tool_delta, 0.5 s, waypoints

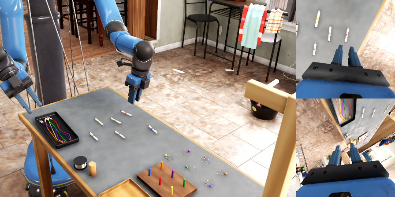R -375 565 964, 62 67 -39, 75 -38 54, 30. L -39 629 1155, -16 98 13, 63 0 78, 22. Camera 719, 1 48 88, 100 -3 0

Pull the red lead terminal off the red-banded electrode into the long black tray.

done
